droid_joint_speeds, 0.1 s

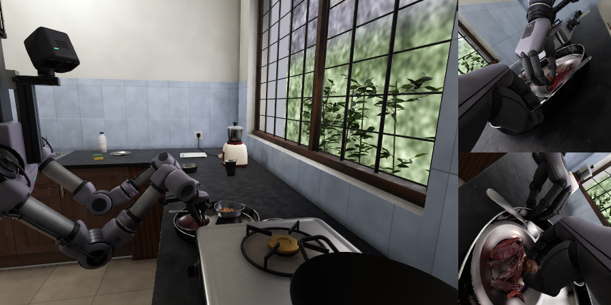R joints 33 -10 105 20 -99 -52, 601 -137 25, 31 -3 -95, 49 86 13, 19, tips 15 30 124, 22 64 125, 5 64 125, -11 40 64, -27 37 58. L joints 40 -14 85 45 -93 -52, 612 -18 30, 13 -42 -90, -23 87 -44, 0, tips 15 -42 124, 21 -54 125, 5 -54 126, -12 -57 122, -29 -52 110. Torso joints 304. Base. Camera 274 -980 454, 46 87 -19, 88 -47 1

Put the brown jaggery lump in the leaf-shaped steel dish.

[0.00, 0.00, 0.00, 0.00, 0.00, 0.00, 0.96, 0.000, 0.000, 0.000, -0.005, -0.009, 0.002, 0.000, 0.000, 0.000, 0.000, 0.000, -0.012, 0.000, 0.000, 0.000, 0.00, 0.00, 0.00, 0.00, 0.00, 0.00, 1.00, 0.000, 0.000, 0.000, 0.000, 0.000, 0.000, 0.000, 0.000, 0.000, 0.000, 0.000, 0.000, 0.000, 0.000, 0.000, 0.000, 0.000, 0.000, 0.00]
